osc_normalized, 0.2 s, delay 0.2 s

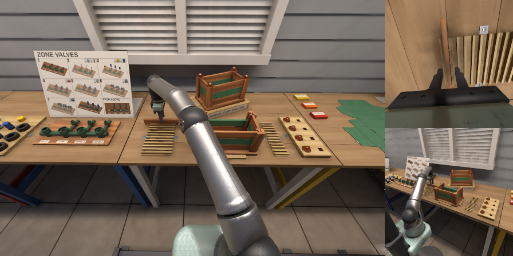R 665 339 884, -1 0 -100, -100 1 1, 30. Base. Camera 14 151 1446, 71 1 -71, 1 -100 0

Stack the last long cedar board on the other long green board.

[0.003, -0.003, -0.018, 0.000, 0.000, 0.000, 0.46, 0.000, 0.000, 0.000]
